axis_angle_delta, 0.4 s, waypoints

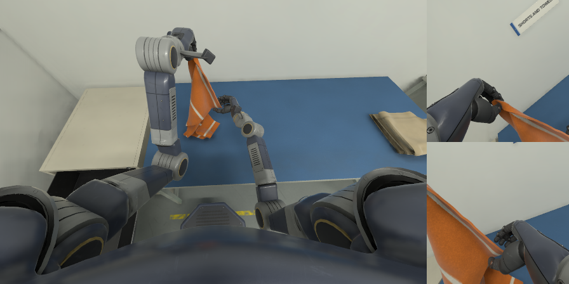R 601 -49 387, 45 78 -43, 89 -41 20, 35, tips 15 21 125, 21 70 125, 4 71 126, -13 72 121, -28 74 109. L 614 47 614, 52 -9 -85, -84 15 -53, 0, tips 14 -49 121, 23 -60 127, 4 -57 126, -13 -49 121, -27 -52 109. Base. Head -3 60. Camera 100 -4 904, 49 -2 -87, -5 -100 0

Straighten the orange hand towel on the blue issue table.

right position: 0.0 0.0 0.0; gripper: 1.9; thumb: 0.0 0.9 0.0; index: 0.0 -0.8 0.0; middle: 0.0 -0.9 0.0; ring: 0.0 -0.8 0.0; little: 0.1 -0.8 0.0
left position: 0.0 0.0 0.0; thumb: 0.5 -2.5 -1.4; index: -0.4 2.5 -1.1; middle: 0.1 1.2 -0.6; ring: 0.0 0.0 0.0; little: 0.0 0.0 0.0
base: 0.0 0.0 0.0
